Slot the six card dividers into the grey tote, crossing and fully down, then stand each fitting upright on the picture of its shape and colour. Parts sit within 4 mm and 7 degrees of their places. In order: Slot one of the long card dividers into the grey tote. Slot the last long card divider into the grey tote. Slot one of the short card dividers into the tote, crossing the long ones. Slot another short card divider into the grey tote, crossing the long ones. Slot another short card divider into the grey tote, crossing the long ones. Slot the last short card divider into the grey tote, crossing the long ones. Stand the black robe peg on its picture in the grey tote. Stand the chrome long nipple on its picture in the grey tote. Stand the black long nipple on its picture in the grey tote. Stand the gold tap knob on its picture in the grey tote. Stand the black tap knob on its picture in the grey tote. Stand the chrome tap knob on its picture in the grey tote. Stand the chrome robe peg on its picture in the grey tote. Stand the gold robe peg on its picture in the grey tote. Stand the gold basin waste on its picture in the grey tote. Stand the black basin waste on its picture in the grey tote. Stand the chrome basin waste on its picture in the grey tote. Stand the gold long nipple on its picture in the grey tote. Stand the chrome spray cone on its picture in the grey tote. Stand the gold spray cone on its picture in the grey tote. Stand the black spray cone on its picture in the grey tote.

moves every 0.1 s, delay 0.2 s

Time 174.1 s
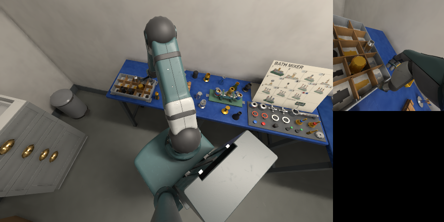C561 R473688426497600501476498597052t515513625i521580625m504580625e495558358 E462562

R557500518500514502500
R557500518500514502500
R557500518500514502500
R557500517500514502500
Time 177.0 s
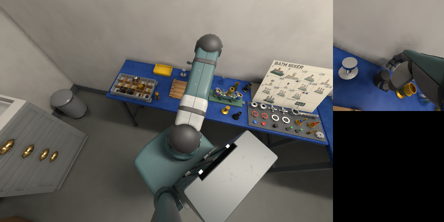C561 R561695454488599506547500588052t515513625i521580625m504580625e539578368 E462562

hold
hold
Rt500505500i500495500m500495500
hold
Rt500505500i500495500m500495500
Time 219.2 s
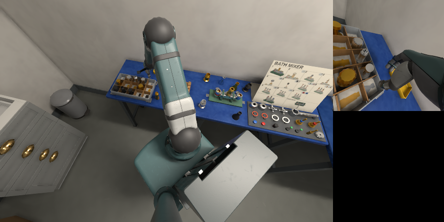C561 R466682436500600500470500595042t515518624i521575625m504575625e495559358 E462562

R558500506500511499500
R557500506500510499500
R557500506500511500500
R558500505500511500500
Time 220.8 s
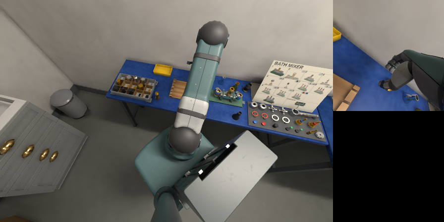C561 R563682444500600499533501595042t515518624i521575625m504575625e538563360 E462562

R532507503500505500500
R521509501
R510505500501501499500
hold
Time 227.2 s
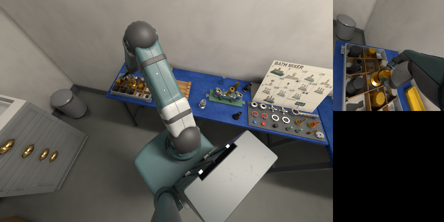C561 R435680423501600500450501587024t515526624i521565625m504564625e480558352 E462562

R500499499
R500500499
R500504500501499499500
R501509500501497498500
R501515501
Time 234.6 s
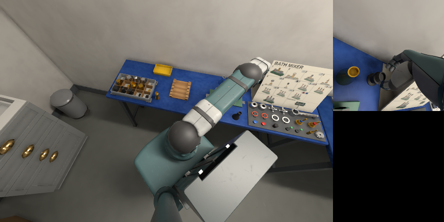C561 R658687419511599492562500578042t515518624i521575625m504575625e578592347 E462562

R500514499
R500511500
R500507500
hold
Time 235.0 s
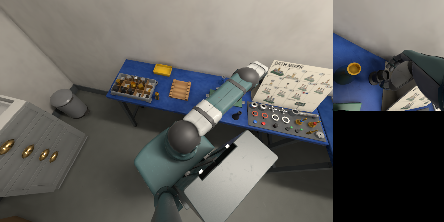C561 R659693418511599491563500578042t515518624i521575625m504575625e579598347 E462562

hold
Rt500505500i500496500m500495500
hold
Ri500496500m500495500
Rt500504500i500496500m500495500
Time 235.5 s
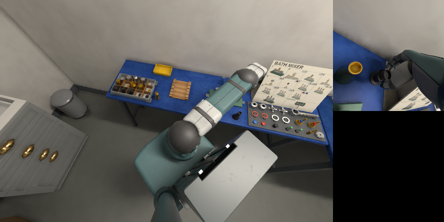C561 R659694418511599491563500578038t515520624i521573625m504573625e579600347 E462562

Ri500496500m500495500
Rt500503500i500496500m500495500
Rt500498500i500496500m500495500
Ri500496500m500501500
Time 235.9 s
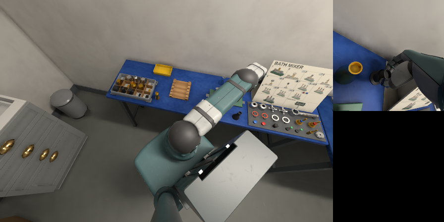C561 R659694418511599491563500578028t515524624i521568625m504567625e579600347 E462562

Ri500495500m500501500
Rt500501500i500501500m500499500
Rt500507499i500498499m500496499
Rt501511498i499496498m500495498
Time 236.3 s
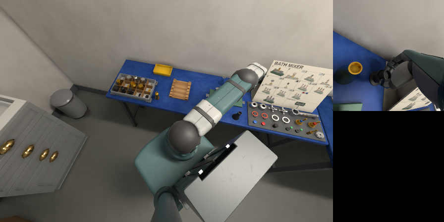C561 R659694419511599491563500578029t515522624i521565626m504567626e579600347 E462562

R500498500t500508499i500496499m500497499
R500486500t500508498i500496499m500497499
R500471500t500509498i500495499m500496499
R498459500t500511497i499493498
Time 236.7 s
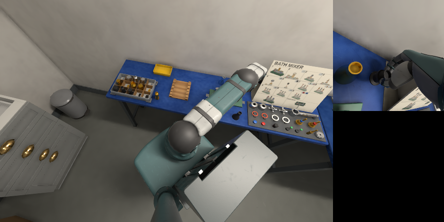C561 R659693418511599491563500578026t516524624i521565625m504565625e579600347 E462562

R495454499m501495498
R488453499500499500500t500513497i499492498m501494498
R480455498500498500500t501514497i500491498
R470460497500497500500
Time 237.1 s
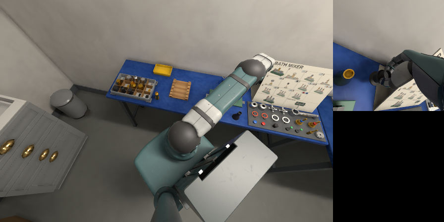C561 R657676418511599492562499578025t515525624i521565625m504565625e577587346 E462562

R461468495500496500500
R453478495499495501500t500514497
R448486495499495501500
R445494495500494501500
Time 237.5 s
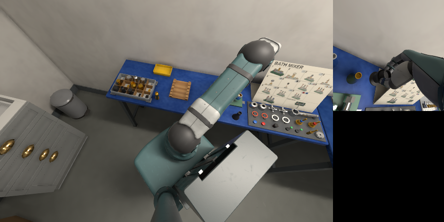C561 R643661417512599493559499581024t516525624i522564625m504565625e569567343 E462562

R443498495500494500500
R442500495500493501500
R443500495499493501500
R443500495499492501500
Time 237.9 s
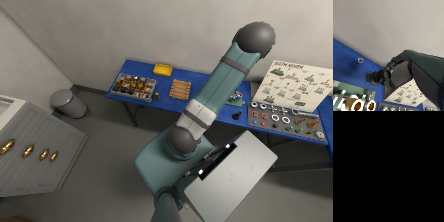C561 R623659415513599494552499585024t515525624i522564625m504565626e558553340 E462562

R443500495500492500500
R442500495500492500500
R442499495500491501500
R442499496499491501500
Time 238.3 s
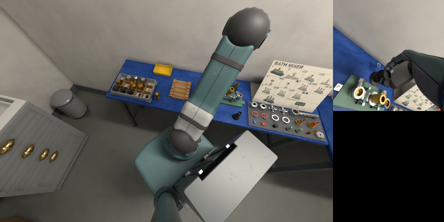C561 R596659412514599495541499591024t515525624i522564625m504565626e547544337 E462562

R442500496499490501500
R442500495500490500500
R442500495500489500500
R441500495500489501500
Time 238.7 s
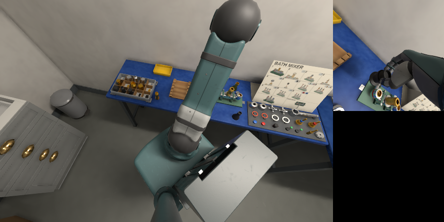C561 R575659410514599496530500596024t515525624i522564625m504565626e537538335 E462562

R441500496499488501500
R441499496500487500500
R441499495500487500500
R441499495500487501500
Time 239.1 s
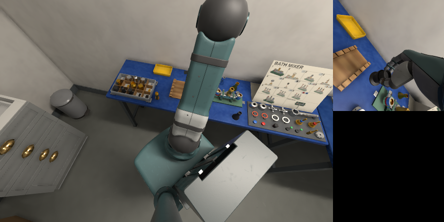C561 R549659408514599499511500599024t515525624i522564625m504565626e528534332 E462562

R441500496499487501500
R440500496499486501500
R440500495500486501500
R440500494500486501500
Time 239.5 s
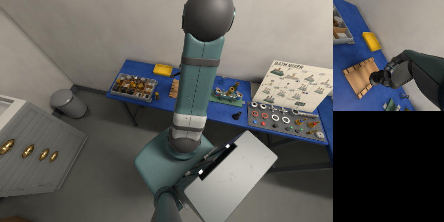C561 R525659406514599501491500600024t515525624i522564625m504565626e519532330 E462562

R440499495500485500500
R439499495500485500500
R439500495500486501500
R441501495500486501500
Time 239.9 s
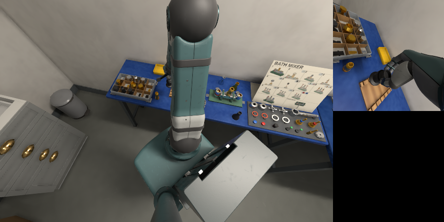C561 R504659404514599504473500596024t515525624i522564625m504565626e512531329 E462562

R443503495500487501500
R447509495500488501500
R452515496500489501500
R460521497500491500500
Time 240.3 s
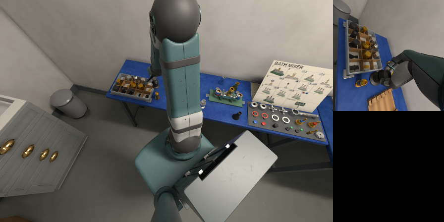C561 R480660402513599507454500589024t515525624i522564625m504565626e503532329 E462562

R468526497500493500500
R478529498500496501500
R487529499500498501500
R493526499
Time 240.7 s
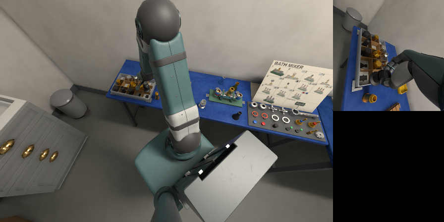C561 R463670400512599508442500582024t515525624i522564625m504565626e495538336 E462562

R497520499
R499511499
hold
hold
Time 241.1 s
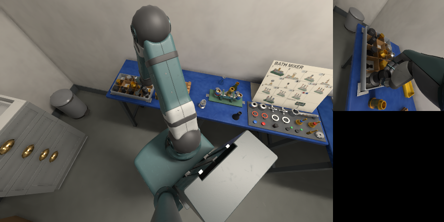C561 R460679400511599508441500581024t515525624i522564625m504565626e490545344 E462562

R500499500
R500500500
R501505501t502514496m500493497
R501511501500502501500
R500517501
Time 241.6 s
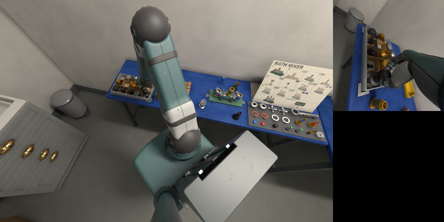C561 R460680400511599508441500581024t515525624i522564625m504565626e489546345 E462562

R500520501
R500519500
R500517500500500500500
R500513500t500514497m501494498
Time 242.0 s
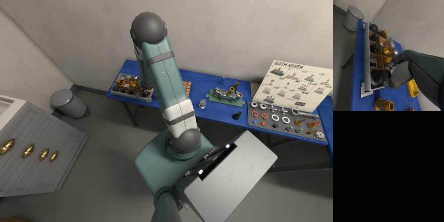C561 R460688401510599508443499582024t516525624i522564625m504564625e487551349 E462562

R500508500
R500503500
hold
hold
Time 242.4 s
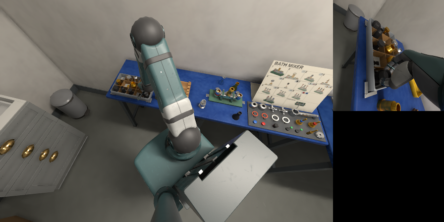C561 R460693401510599508443499582024t516525624i522564625m504564625e486556352 E462562

R501501500t500507499i499496499m500497499
Rt501500500i500500501m500499500
Rt500498500i500502500m500502500
Rt500496500i500504500m500504500
Rt499493500i500509499m500510500
Rt499495500i500510500m500509500
R500500500t499499500i500506500m500505500
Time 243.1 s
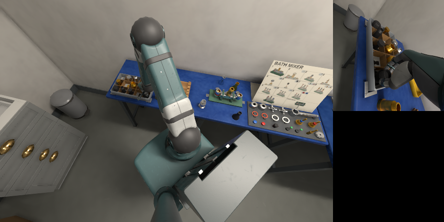C561 R460693401510599508443499582029t516522624i522567626m504567625e485556353 E462562

Ri500501500
hold
hold
R503487500500501500500t500499500i499501500m500501500
R509474499500502500500
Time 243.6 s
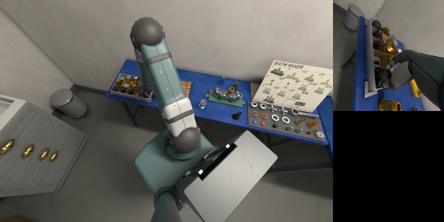C561 R460693401510599508443499582040t515519624i522575625m504575626e485556353 E462562

R524471496499506501500i500501500
R538477493499510501500
R548487493499513501500
R554495492499514501500
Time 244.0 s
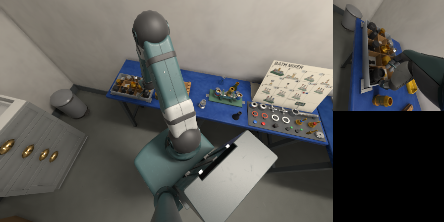C561 R465685400510599507446499584042t515519624i521575625m504575626e490549348 E462562

R556499492499516501500
R557500492499517502500
R558500492500517501500
R558500492500517501500
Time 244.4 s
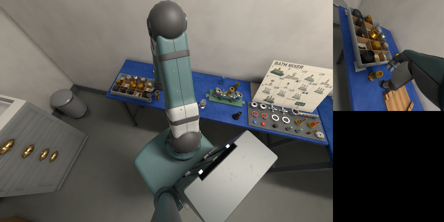C561 R486681396508600504464499593042t515518624i521576625m504575626e501544346 E462562

R558500492499518501500
R559501492499519501500
R559501492500519501500
R559500492500519501500
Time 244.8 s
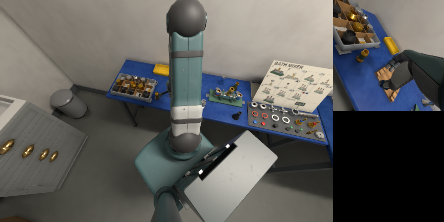C561 R509681392506600501489499599042t515518624i521576625m504575626e513542346 E462562

R558500491500519501500
R558500490500519501500
R558500490500518501500
R558501491500518501500
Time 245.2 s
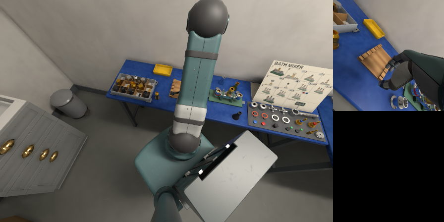C561 R532681388503600500517500599042t515518624i521576625m504575626e526542344 E462562

R555503491500517501500
R549505492501515501500
R535508493501511500500
R522510496500506500500
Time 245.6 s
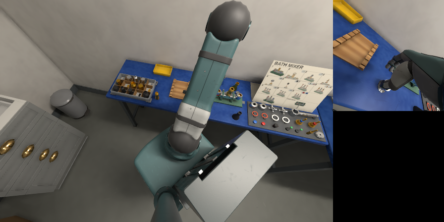C561 R555682384501600499542500591042t515518624i521576625m504575626e538543341 E462562

R511507498
hold
hold
hold
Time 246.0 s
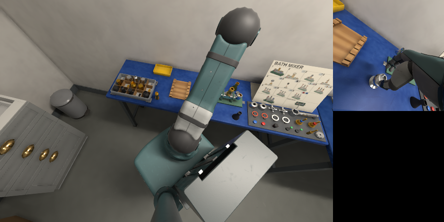C561 R565685382500600500552500586042t515518624i521576625m504575626e544546342 E462562

R503506499500501500500
R504512498
R503515498
R501514499
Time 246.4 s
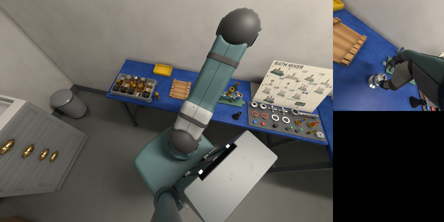C561 R565686382500600500552500585042t515518624i521576625m504575626e545547342 E462562

R501513500
R500511500
R500507500
hold
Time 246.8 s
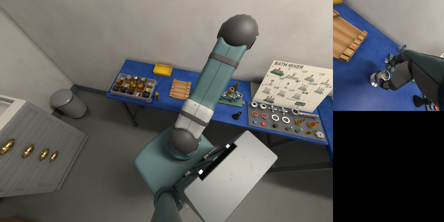C561 R566692382500600500553500585042t515518624i521576625m504575626e548552346 E462562

R500500499
hold
Rt500505500i500495500m500494500
hold
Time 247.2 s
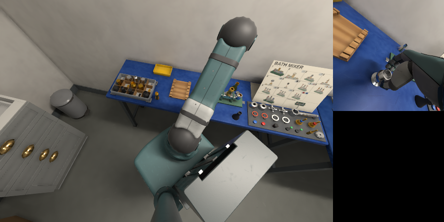C561 R566694382500600500553500585042t515518624i521576625m504575626e549554347 E462562

Rt500505500i500495500m500494500
Rt500504500i500495500m500494500
Rt500504500i500495500m500494500
Rt500499500i500495500m500494500
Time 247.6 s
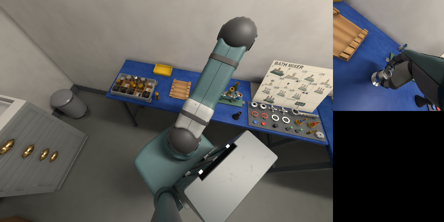C561 R566694382500600500553500585032t515523624i521571625m504570626e549553347 E462562

Ri500495500m500499500
Rt500505499i500498499m500498499
R500500500t501513497i499496498m500497498
Rt501517496i499494498m500496498
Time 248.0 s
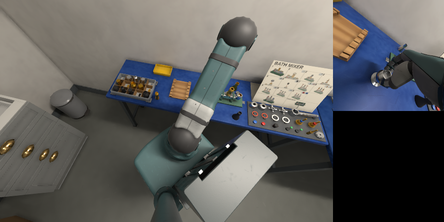C561 R566694382500600500553500585028t515522625i521565626m504565626e549553347 E462562

R500497500t500512498i500495499
R499486501t500511498
R497474501i500494498
R490464503501497500500
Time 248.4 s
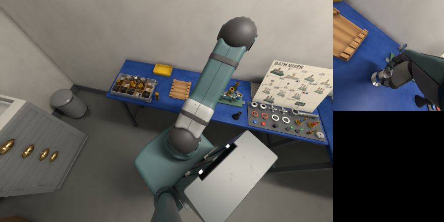C561 R566694382500600500553500585025t516526624i521566625m504566626e549553347 E462562

R483459506500495500500i499493498
R473463511500492500500t501513497m500494498
R464470515500489500500t501515496i499492498
R457480517500487500500i500491498
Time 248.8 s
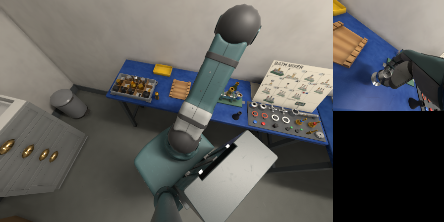C561 R562680383500600500549500587025t515526624i521566625m504566626e541542338 E462562

R452487519500486500500m501494498
R449494520500486501500
R447498521500485501500
R445500522500485501500
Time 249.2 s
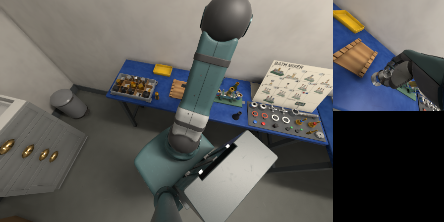C561 R546670390501600500533500594025t515526624i521566625m504566626e529535333 E462562

R445500521500485501500
R445500521500486501500
R445500521501486501500
R445500521501487501500
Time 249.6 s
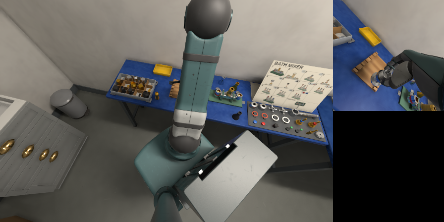C561 R524670399501600500512500599025t515526624i522566625m504566626e520536336 E462562

R445500521500487501500
R446500520500488500500
R446500520500488501500
R446500520500489501500
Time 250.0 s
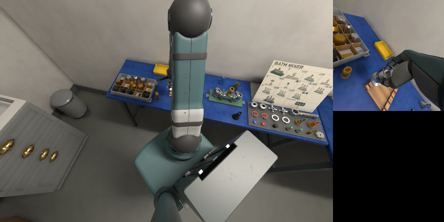C561 R505670406500600500495500600025t515526624i522566625m504566626e511538340 E462562

R445500520500490501500
R446500520501490501500
R446500520501491500500
R447500519500491500500
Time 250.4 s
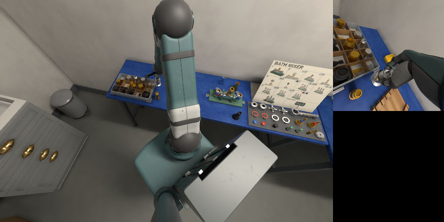C561 R481670416500600499476501597025t515526624i522566625m504566626e502542344 E462562

R447500519500492500500
R447500519501492501500
R447499519501493501500
R448499520501493501500
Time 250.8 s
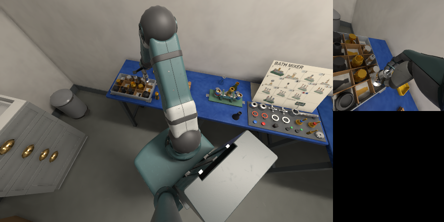C561 R459670425501600499464501593025t515526624i522566625m504566626e493548348 E462562

R448500520500493500500
R449501519500494500500
R451501518501495501500
R454503517501495501500
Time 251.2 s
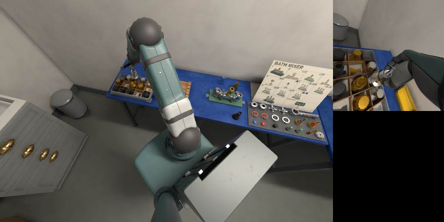C561 R437670434501600500454501589025t515526624i522566625m504566626e483557353 E462562

R458506516501496500500
R463512513500496500500
R470516511501497501500
R481518507
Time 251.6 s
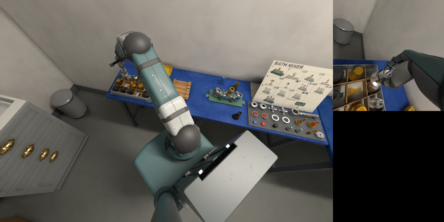C561 R418672442500600500447501585025t515526624i522566625m504566626e475570357 E462562

R492517503
R498510501500500500500
hold
hold
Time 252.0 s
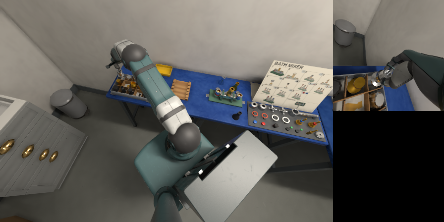C561 R409679445500600500445500584025t515526624i522566625m504566626e470582359 E462562

hold
hold
R501505500
R503511500
R503517501
